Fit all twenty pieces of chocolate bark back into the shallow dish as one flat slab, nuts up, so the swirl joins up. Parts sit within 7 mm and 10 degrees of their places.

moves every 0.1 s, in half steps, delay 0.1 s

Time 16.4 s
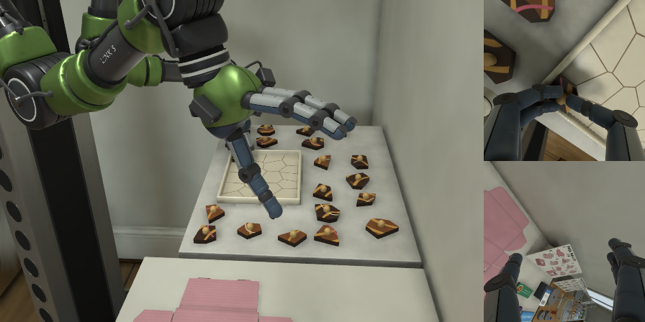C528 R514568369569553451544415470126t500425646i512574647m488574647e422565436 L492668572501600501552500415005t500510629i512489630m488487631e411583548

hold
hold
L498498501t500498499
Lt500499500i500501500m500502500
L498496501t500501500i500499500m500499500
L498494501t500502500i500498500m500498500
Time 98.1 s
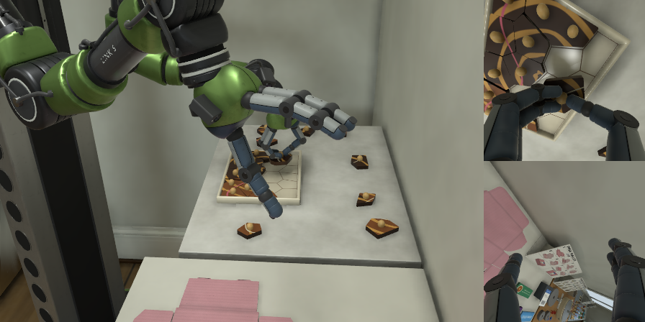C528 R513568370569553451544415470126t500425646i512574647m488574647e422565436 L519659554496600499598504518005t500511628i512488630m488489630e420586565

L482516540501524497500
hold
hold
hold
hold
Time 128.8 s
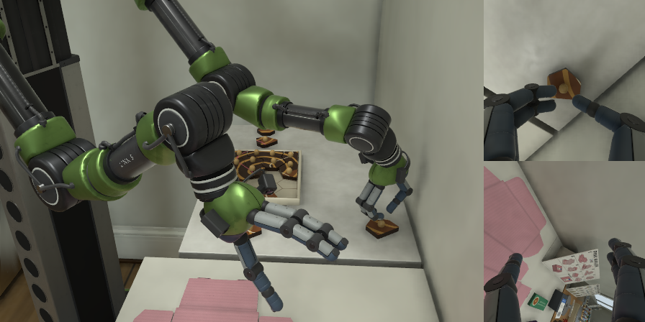C528 R513605369569553451544415470126t500425646i512574647m488574647e421603436 L572662482497600499589503545021t500519629i512481630m488482630e487600525

L499534503t500496500i500504500m500504500
L499542503t500495500i500505500m500505500
L499536503t500495500m500505500
L499522503t500495500i500505500m500505500
L498512501t500495500i500505500m500505500
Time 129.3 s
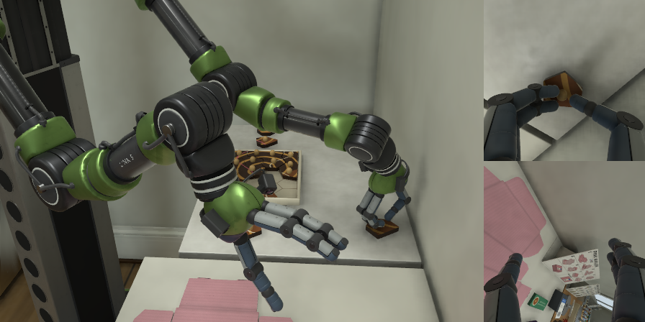C528 R514605369569553451544415470126t500425646i512574647m488574647e421603436 L572669482497600499589503545011t500514629i512486630m488486631e488599525

Lt500495500i500505500m500502500
Lt500501500i500501499
Lt500499499i500502499m500502499
Lt500497498i500503498m500504498
Lt500496498i500504498m500504498
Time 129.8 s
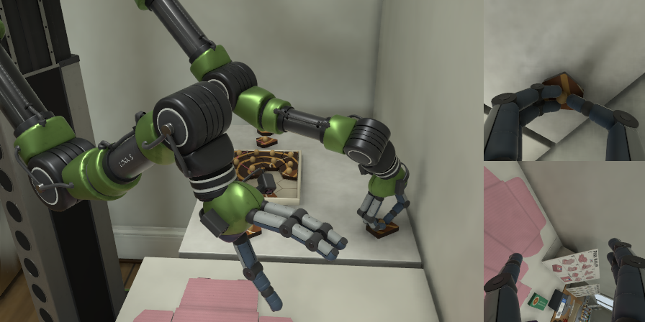C528 R513605370569553451544415470126t500425646i512574647m488574647e421603436 L572670482497600499589503545006t500511629i512488631m488489631e489599525

hold
Lt500496498
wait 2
R498496501 L498498501
R498486501e503486498 L498488501e505484497
R498472501e503472498 L498474501e505470497
R498454501e503456498 L498454501e503454498
R497440502e505446497 L497438502e503446498
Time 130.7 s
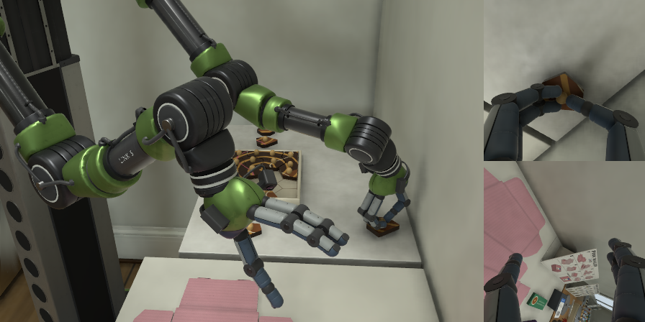C528 R514603369569553451544415470126t500425646i512574647m488574647e422601436 L573668482497600499589503545005t500511628i512488630m488489630e489598525

R497434502e505440497 L496432505t500497499e502444499
R497436502e505440497 L498436504t500498500m500502499e503440498
R498440501e505440497 L499438503e505440497
R499446503e503444498 L498446501e507438496
R499446503e502444499 L498444501e505440497
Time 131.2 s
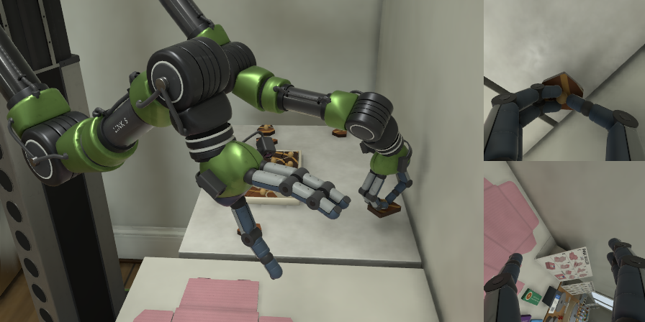C528 R513589369569553451544415470126t500425646i512574647m488574647e422588436 L572654482497600499589503545005t500511629i512488631m488489630e488585525

R498446501e502444499 L498446501e505440497
R497446502e502444499 L498444501e505440497
R497444502e503444498 L497442502e505440497
R497444502e503442498 L497442502e505440497
R498442501e503442498 L497442502e505440497
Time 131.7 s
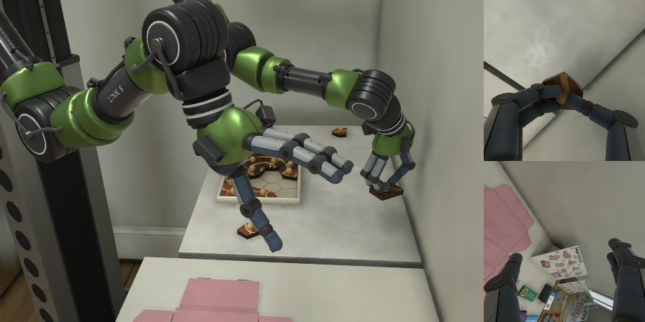C528 R513578370569553451544415470126t500425646i512574647m488574647e422577436 L572642482497600499589503545005t500511629i512488631m488489630e488574525

R498444501e503442498 L498444501e507438496
R498448501e502444499 L498448501e507438496
R498458501e498448501 L498458501e509436495
R498474501e498462501 L497472502e507454496
hold
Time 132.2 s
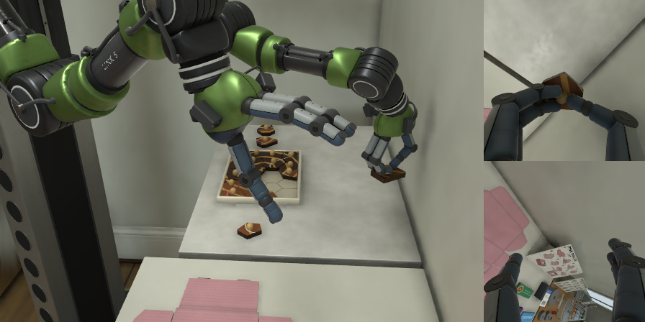C528 R514568369569553451544415470126t500425646i512574647m488574647e421566436 L572633482497600499589503545005t500511629i512488631m488489630e488563525

hold
hold
L497496502500498500500
L485496511500492500500
L470496524500484500500
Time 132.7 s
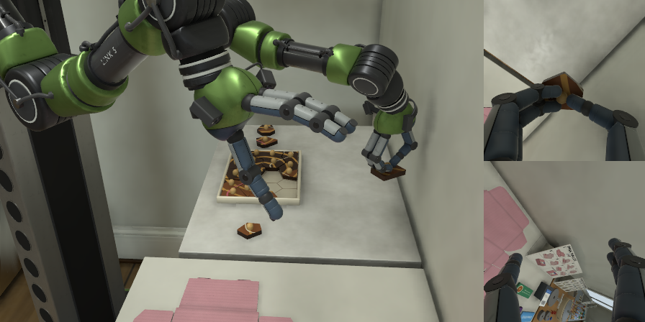C528 R514568369569553451544415470126t500425646i512574647m488574647e421566436 L572633482497600499589503545005t500511629i512488631m488489630e488562525

L444498546500470500500
L419498565500458500500
L397498582500446500500
L383498593500438500500t500496498
L375498599500432500500t500496497i500505497
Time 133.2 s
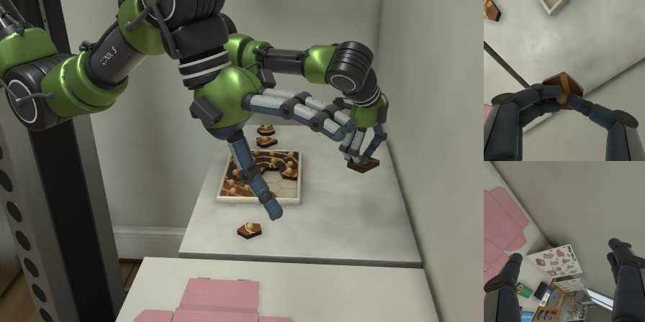C528 R514568369569553451544415470126t500425646i512574647m488574647e421566436 L556632495498600497571503570005t500511629i512488631m488489630e474575535

L373506600501430502500m500503498
L387534592501436502500
L400570583501444502500t500496498
L414602570501452502500m500503499
L421616564501458502500
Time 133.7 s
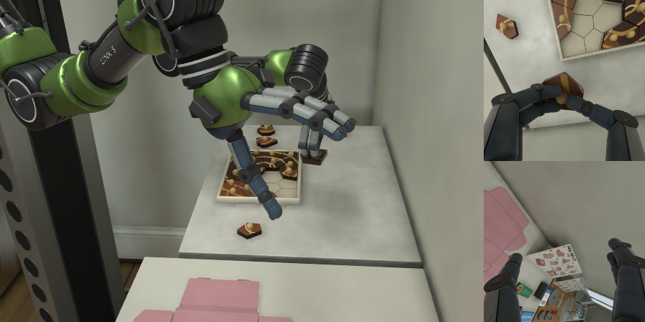C528 R514568369569553451544415470126t500425646i512574647m488574647e421566436 L533642513500600496535504594005t500511628i512488630m488489630e456584548

L431610553501464502500
L444594546501470502500
L459566533501478502500
R497498502 L473544522501486502500
L485520511
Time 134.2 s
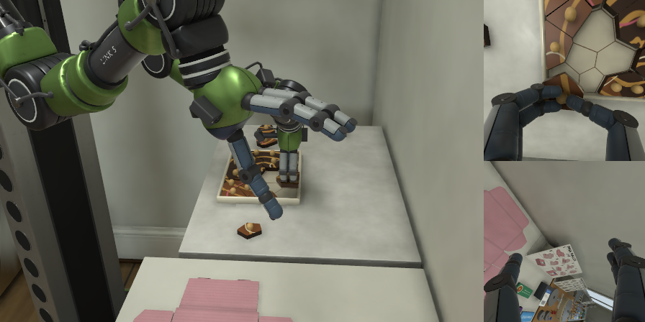C528 R514568369569553451544415470126t500425646i512574647m488574647e421565436 L523659521499600497516503599005t500511628i512488630m488489630e450586553

hold
L497500502
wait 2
L498510501499498494500
L496522500498498489500
L494528501
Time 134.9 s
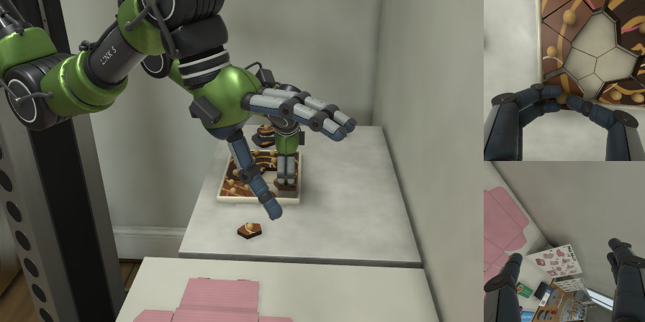C528 R514568369569553451544415470126t500425646i512574647m488574647e421566436 L522662522500600497514503599005t500511628i512488630m488489630e449586553

L496528500499500494500
L498522497
L500518493
L500512493
L500508496
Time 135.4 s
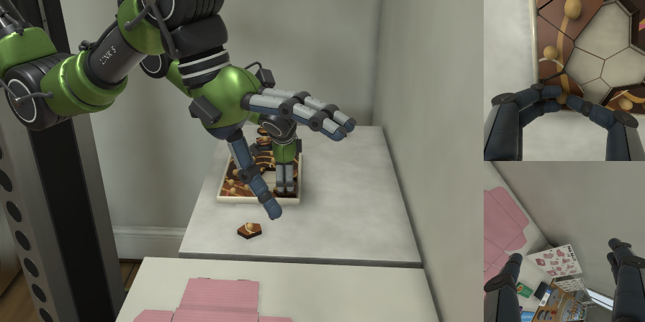C528 R513568370569553451544415470126t500425646i512574647m488574647e421566436 L522667521504600496513503599005t500511628i512488630m488489630e449586553

hold
hold
hold
L498498501t500498499i500503498m500502499
Lt500501500i500501500m500501500
Lt500502500i500498500m500498500
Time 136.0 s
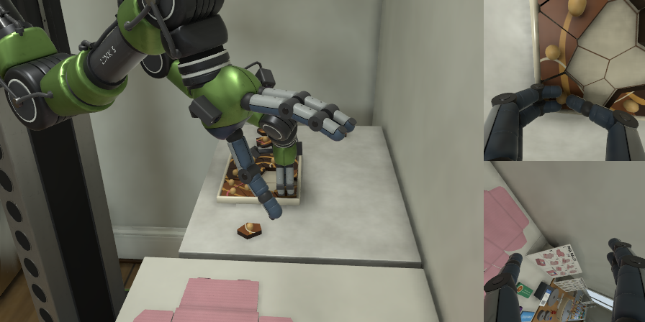C528 R513568370569553451544415470126t500425646i512574647m488574647e421566436 L522668521504600496513503599005t500511628i512488630m488489631e450586553

L500494500t500503500i500497500m500497500
L498482501
L497466499t500501500
L495456499500504500500t500501500m500498500
L493454492500512500500t500505501i500497500m500495500
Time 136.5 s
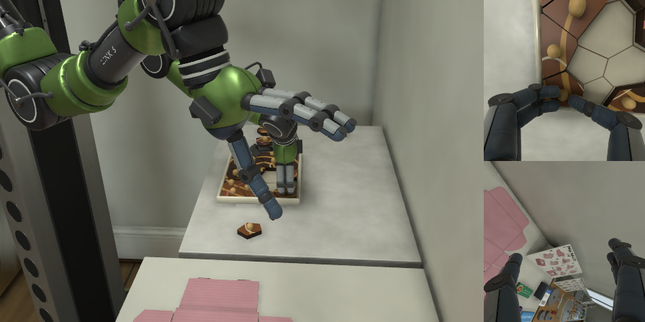C528 R514568369569553451544415470126t500425646i512574647m488574647e421566436 L522665520504600496513503599011t500514628i512485630m488487631e448586554

L484466477500532500500i500496500
L473478458501556502500t500504501
L461490440501578502500
L453496430501592502500
L450498425501600502500
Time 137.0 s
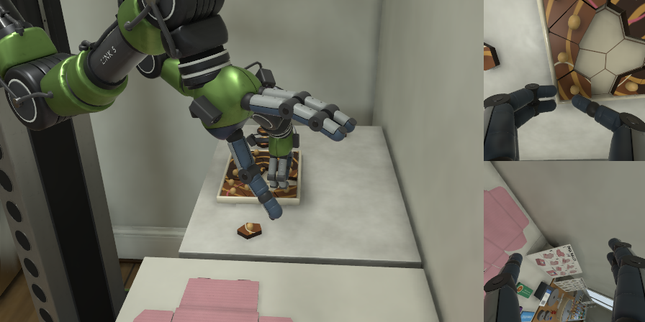C528 R514568369569553451544415470126t500425646i512574647m488574647e421566436 L518659514502600496539503592020t500519629i512482630m488482631e445586555

L447500424501602502500
L449500423501602502500
L449500423501602502500
L449498423501602502500
L450498425501600502500
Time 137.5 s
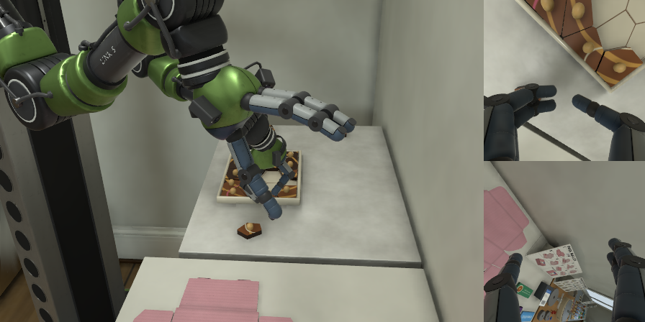C528 R513568369569553451544415470126t500425646i512574647m488574647e421566436 L508660498498600498590503543020t500519630i512481630m488482631e440587558

L455502434500588500500
L462506446500574500500
L474512462500552500500
L483516478498534501500
L491512489
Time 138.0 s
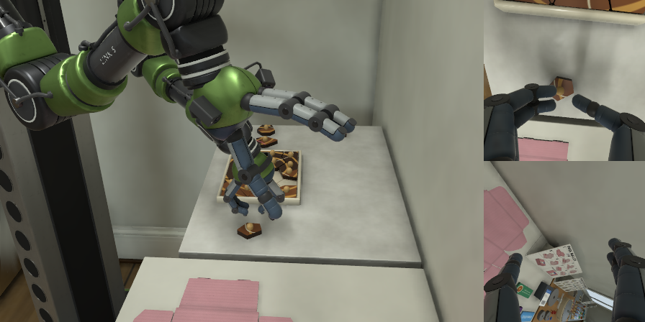C528 R513568369569553451544415470126t500425646i512574647m488574647e421566436 L499661485497600502598503482020t500519630i512481630m488482631e438587559

hold
hold
L498500501
hold
hold
L498518501
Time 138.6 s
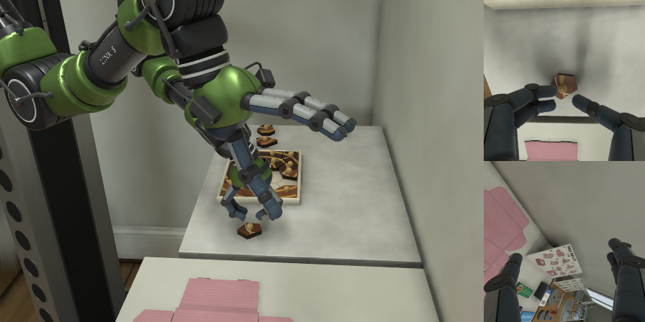C528 R513568369569553451544415470126t500425646i512574647m488574647e421566436 L499662483497600501597503477020t500519630i512481630m488482631e438587559

L498536501t500496500i500504500m500504500
L497544502t500495500i500505500m500505500
L498538501t500495500i500505500m500505500
L498522501t500495500i500505500m500505500
L498512501t500495500i500505500m500505500
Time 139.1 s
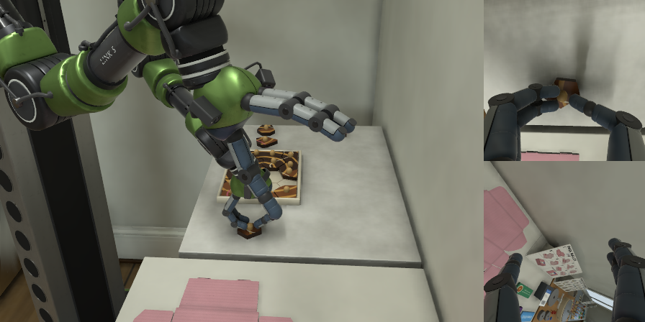C528 R513568369569553451544415470126t500425646i512574647m488574647e421566436 L499669483497600501597503477009t500513629i512487630m488487631e439587557

Lt500495500i500500501m500501500
L499504503t500500499i500501499m500501499
Lt500499498i500502498m500502498
Lt500497498i500504498m500505498
Lt500496498i500504498
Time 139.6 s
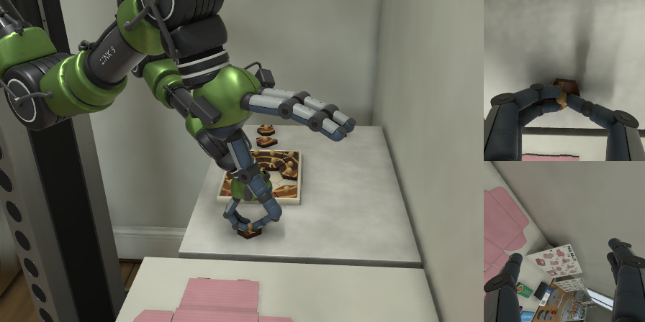C528 R513568369569553451544415470126t500425646i512574647m488574647e421566436 L499670483497600501597503477005t500511628i512488630m488489630e439587557

hold
Lm500504498
Li500504498
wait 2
L499486503
L499470503
L500456504500496500500t500498500m500503499
L502452511500490500500i500503499
L509452525500472500500
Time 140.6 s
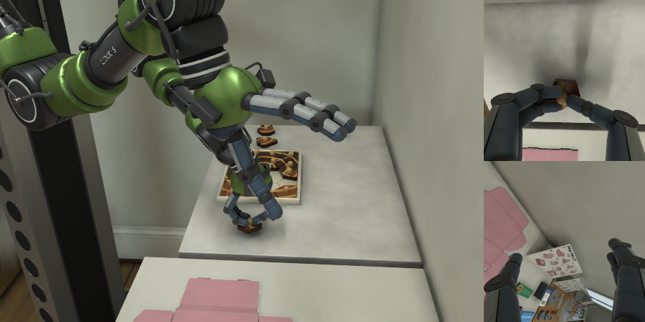C528 R514568369569553451544415470126t500425646i512574647m488574647e421566436 L499665484497600501598503478005t500511628i512488630m488489630e439587558

L517456541500452500500
L527468559500428500500
L532482572500412500500
L536494579502402499500t500497498i500504498m500503498
L538498582502398499500t500496498
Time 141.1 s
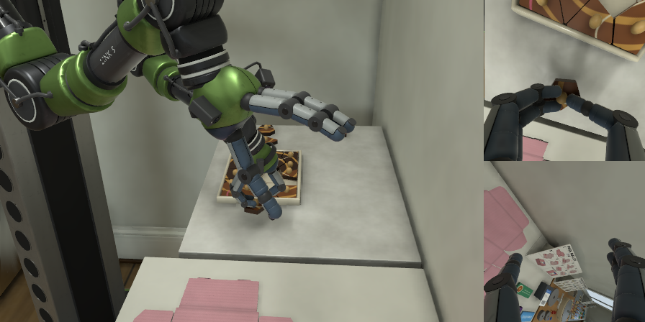C528 R513568369569553451544415470126t500425646i512574647m488574647e421566436 L504659495497600498596504527005t500511629i512488630m488489631e438587560

L540498581502396499500m500504498
L538498582502396499500
L538498582503398501500
L538500582503398501500
L538498582500398500500
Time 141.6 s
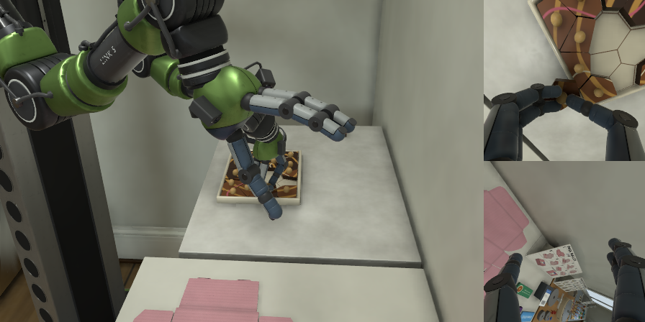C528 R513568369569553451544415470126t500425646i512574647m488574647e421566436 L512658512498600497553504585005t500511629i512488630m488489631e441587557

L538500582502396499500
L538498582502396499500
L537498580503400501500
L530502573501410502500
L526506561501426502500
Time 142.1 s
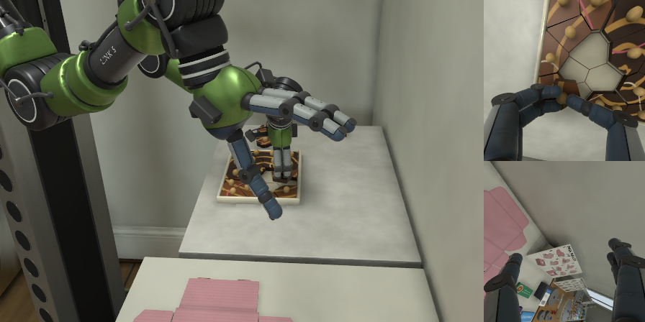C528 R514568369569553451544415470126t500425646i512574647m488574647e421566436 L519658527501600496489504599005t500511629i512488630m488489631e447586556

L518512543500446500500t500497499m500503498
L511514528502466499500t500498499i500503498
L503512514
hold
L499500503500498500500
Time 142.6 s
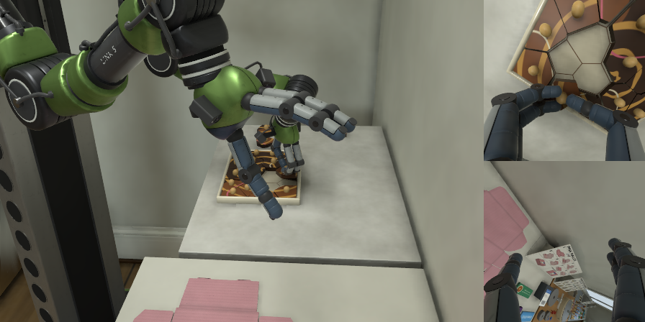C528 R514568370569553451544415470126t500425646i512574647m488574647e421566436 L522661534502600497458503591005t500511629i512488630m488489631e452586555

hold
hold
hold
L499512498
L499522498
L499530498
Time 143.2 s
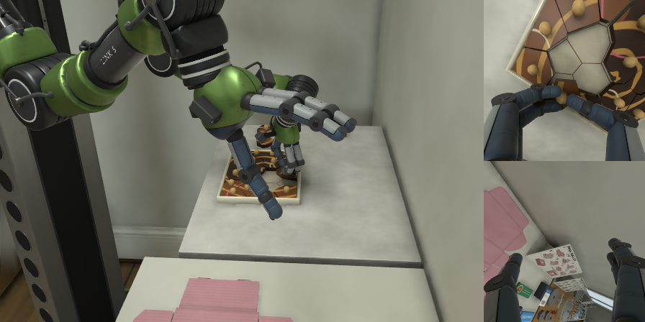C528 R514568370569553451544415470126t500425646i512574647m488574647e421566436 L522661535502600497458503591005t500511629i512488630m488489631e452586555

L500526500
L502522499
L503516498
L505512497
L503508498
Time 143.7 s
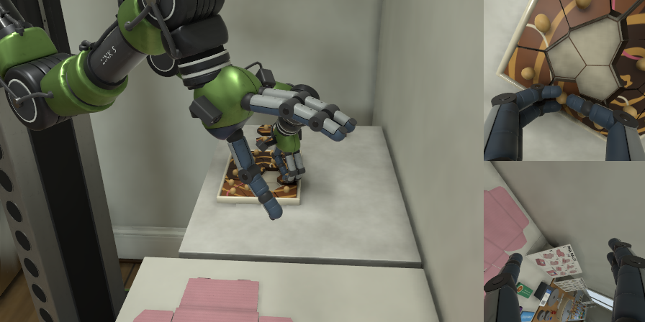C528 R514568369569553451544415470126t500425646i512574647m488574647e421566436 L523667534502600497458503591005t500511629i512488630m488489631e455585554

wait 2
Lt500497499
Li500504498
hold
Lt500496498
Lt500498499i500502499m500502499
L501498502t500500501i500499500m500501500
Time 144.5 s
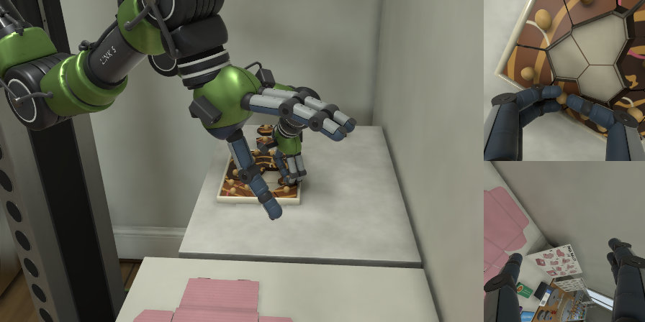C528 R513568369569553451544415470126t500425646i512574647m488574647e421566436 L524668534502600497458503591005t500511629i512488630m488489630e455585554

Lt500502500i500498500m500498500
Lt500503500i500497500m500497500
L498490501t500503500i500497500m500497500
L498474501t500502500
L498460504i500499500m500498500
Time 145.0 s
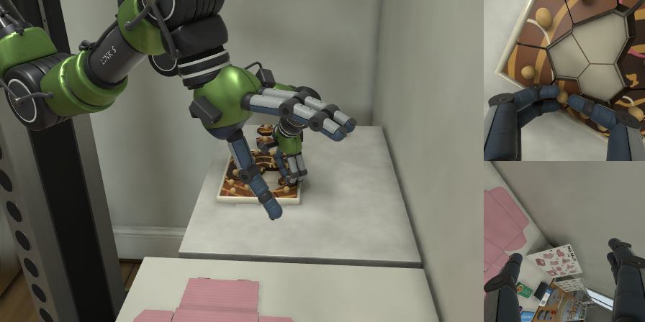C528 R514568369569553451544415470126t500425646i512574647m488574647e421566436 L524668534502600497458503591011t500514629i512485630m488487631e455585554

L501450506499502498500t500501500
L514456529500514500500t500505500i500497500m500496500
L536472558500530500500
L557488592500548500500
L575496618500560500500
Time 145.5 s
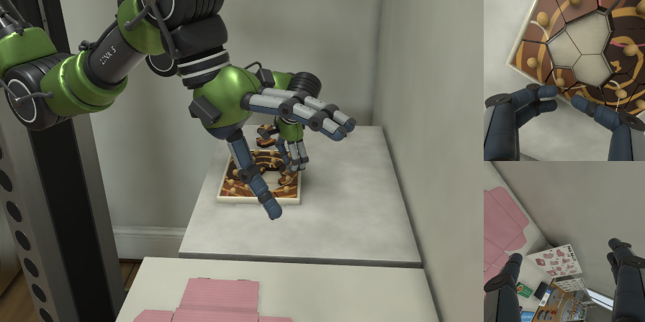C528 R513568369569553451544415470126t500425646i512574647m488574647e421566436 L526660537502600497464504593019t500518629i512482631m488483631e453585555

L583498632500568500500
L585498640502570499500
L586498642502572499500
L586498642503572498500
L588498641502574496500
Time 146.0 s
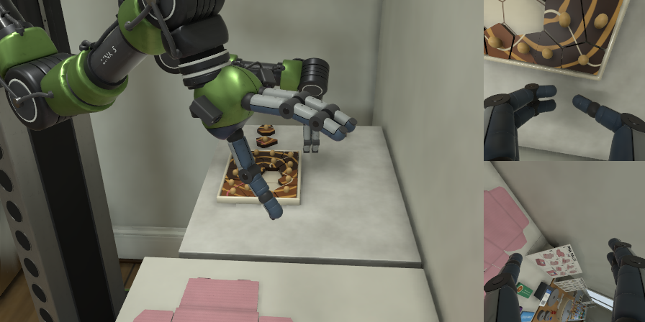C528 R514568370569553451544415470126t500425646i512574647m488574647e421566436 L544659566499600495514505599021t500520629i512481631m488482631e459584561

L588498641502574496500
L588498641501572497500
L588496641501572497500
L583498632501568497500
L571500616502560496500
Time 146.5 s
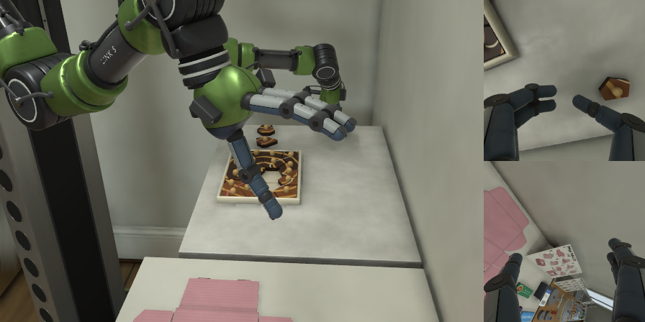C528 R514568370569553451544415470126t500425646i512574647m488574647e421566436 L562660595496600496561505579021t500520629i512481631m488482631e473579570

L553506589502544496500
L534512555502528496500
L516512528501514497500
hold
hold
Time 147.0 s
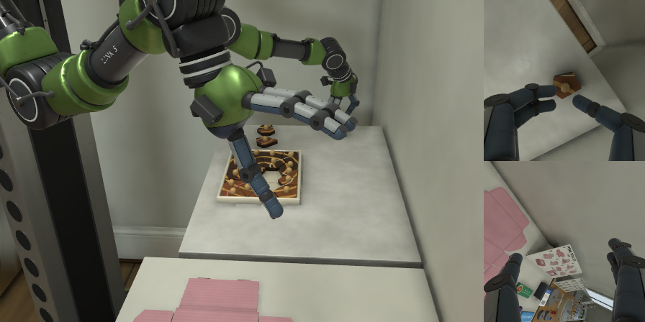C528 R514568370569553451544415470126t500425646i512574647m488574647e421566436 L571662610497600498580504560021t500520629i512481631m488482631e482574577

L498498501
hold
hold
L499518498500502500500
L499536498t500496501i500504500m500505500
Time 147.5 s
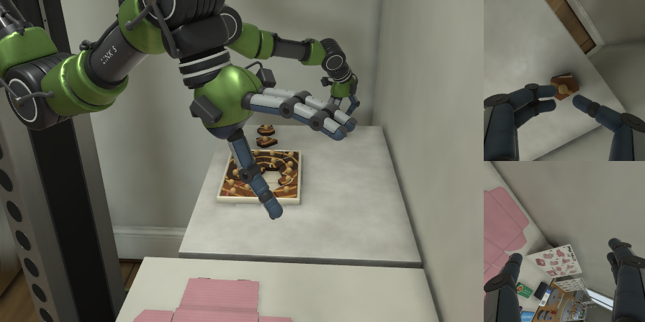C528 R514568370569553451544415470126t500425646i512574647m488574647e421566436 L572662610497600498580503560021t500520629i512481631m488482631e482574577

L499544498i500505500
R497498499 L497536499t500495500i500505500m500505500
L497520499t500495500i500505500m500506500
L497510499t500495500i500505500m500505500
Lt500495500i500501500m500501499
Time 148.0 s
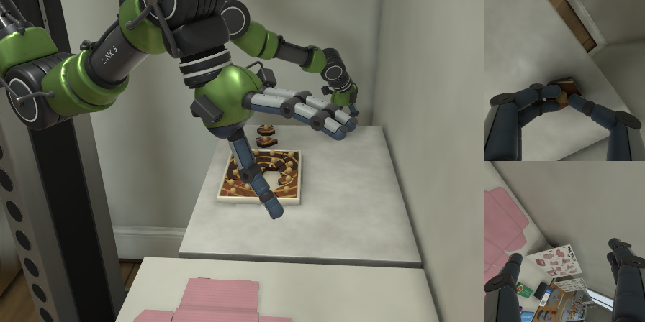C528 R514568370569553451544415470126t500425646i512574647m488574647e421566436 L572669610497600498580504560008t500513629i512487631m488488631e487571578

Lt500498500
L496502500t500499499i500502498m500503498
Lt500498498i500505498m500505498
Lt500497498i500506498m500506498
hold
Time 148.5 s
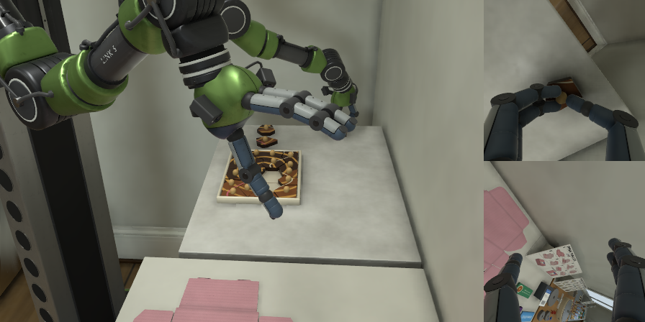C528 R514568370569553451544415470126t500425646i512574647m488574647e422565436 L572670610497600498580503560005t500511628i512488631m488490630e488570578

hold
L496484500
L495468499
L494454497500496500500
L489448488500490500500
L473450469500470500500
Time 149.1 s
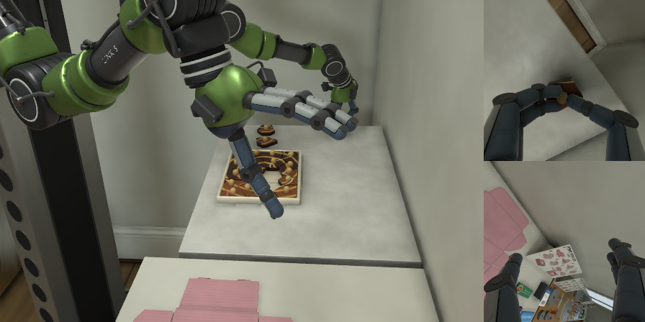C528 R514568370569553450544415470126t500425646i512574647m488574647e422566436 L572665610497600498580504560005t500511628i512489631m488490631e484573577

L458456448500448500500
L441470425500422500500
L429482409500404500500
L422492400501392497500
L417496395501388497500
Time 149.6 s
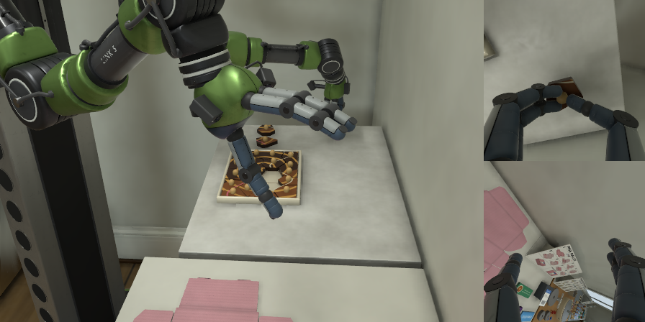C528 R514568370569553450544415470126t500425646i512574647m488574647e421566436 L562658597499600496545504589005t500511628i512489631m488490631e473579570

L417498395501388497500
L417496395498388497500
L417496395496390493500
L417496395494390490500
L417494395490390487500
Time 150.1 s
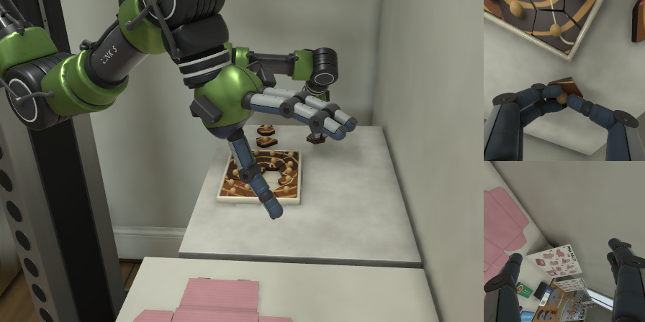C528 R514568370569553450544415470126t500425646i512574647m488574647e422565436 L546658575507600497468505595005t500511628i512489631m488490631e464583562

L415494396486390483500
L415492396479392480500
L415494399475394480500
L416494398471396486500
L416496398467396496500
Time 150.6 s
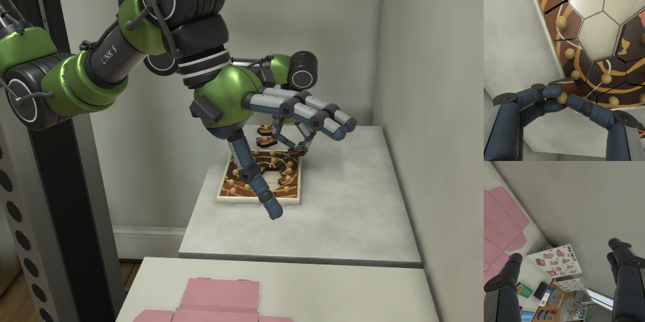C528 R514568370569553451544415470126t500425646i512574647m488574647e421566436 L528657551525597497410524537005t500511628i512489631m488490631e445587561

L421500398471396510500
L425506402476398523500t500496498i500505497m500503499
L437512414487412533500
L450518429496428537500
L468520452500452532500
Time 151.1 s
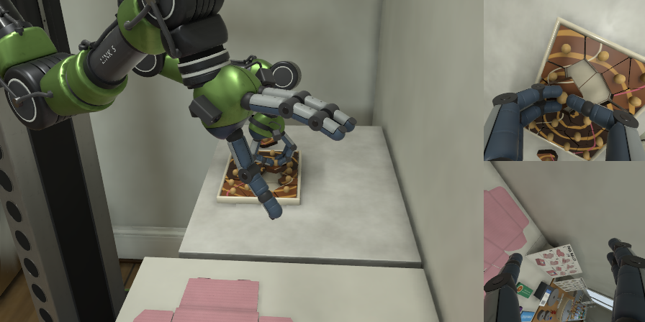C528 R514568369569553451544415470126t500425646i512574647m488574647e422565436 L514658533514599499405513470005t500511628i512489631m488490631e440587561

L480522470501470522500
L490516487
L493508495500494504500
hold
hold
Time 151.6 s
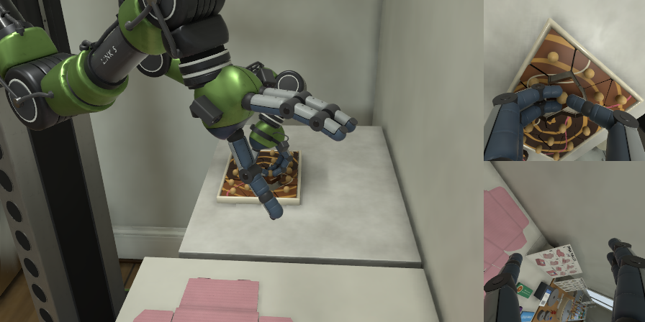C528 R514568370569553451544415470126t500425646i512574647m488574647e422565436 L511661529503600502409504458005t500511628i512489631m488490631e444587560

hold
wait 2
L502512499501500502500
L502524499
L502530499
L500528500
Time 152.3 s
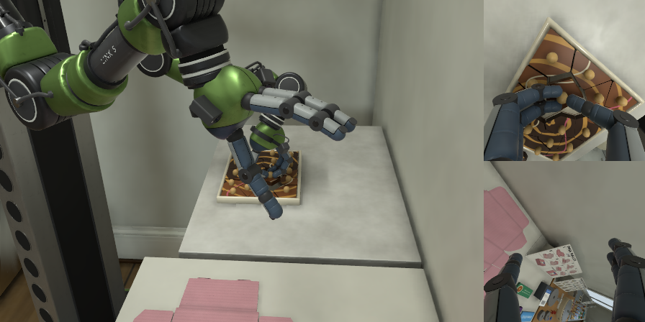C528 R514568370569553451544415470126t500425646i512574647m488574647e422565436 L511664529503600502409503458005t500511628i512489631m488490631e446587559

L499522498
L501516497
L500512496
L501508497
hold
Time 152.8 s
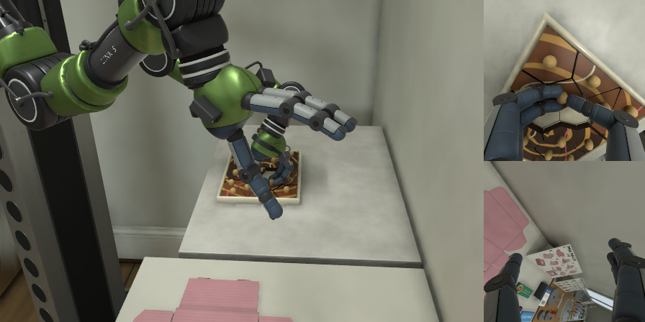C528 R514568370569553451544415470126t500425646i512574647m488574647e422565436 L512668528502600502409503458005t500511628i512489631m488490631e447586559

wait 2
L500500500t500498499i500503498m500502499
L500498500t500500501i500501500m500501500
Lt500502500i500498500m500498500
L500496500t500503500i500497500m500497500
L498484501i500497500m500497500
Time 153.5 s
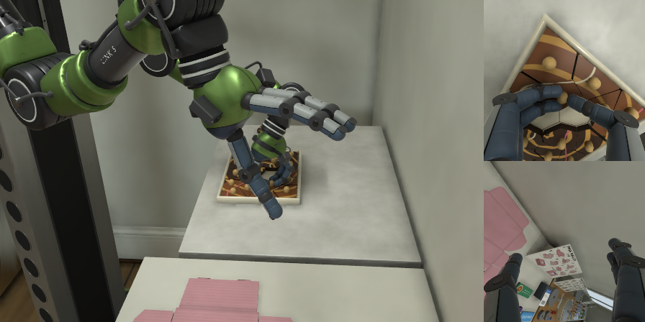C528 R514568370569553451544415470126t500425646i512574647m488574647e422565436 L512668528503600502409503458006t500512629i512488631m488489631e447586559

L498468501t500502500m500498500
L497456506500498500500t500501500m500498500
L497452515500494500500t500504501i500497500m500495500
L497464543500482500500t500505501i500496500m500495500
L499478574500470500500
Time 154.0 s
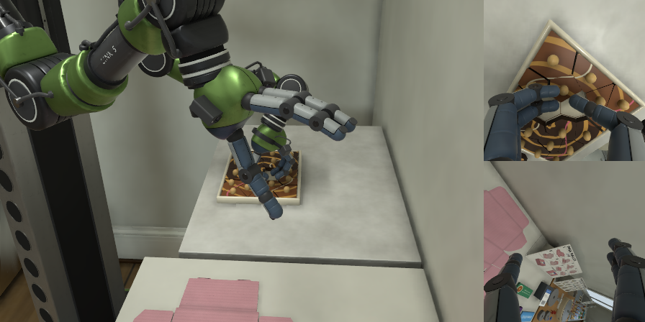C528 R514568369569553451544415470126t500425646i512574647m488574647e422565436 L512661529503600502410503456015t500516629i512484631m488484631e444587560

L500490608500458500500
L503496630500450500500
L503498641502444499500
L503500646502442499500
L500500645502442499500
